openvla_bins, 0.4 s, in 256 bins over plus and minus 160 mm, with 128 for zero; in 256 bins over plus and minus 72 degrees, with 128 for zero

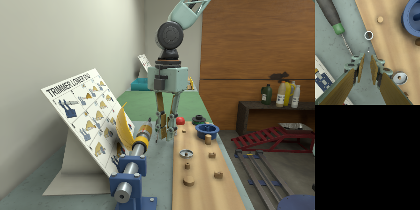R 33 104 735, -1 97 25, 82 15 -56, 19. Base. Camera 347, -1 -96 -28

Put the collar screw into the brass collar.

129 139 133 128 129 127 20 128 128 128
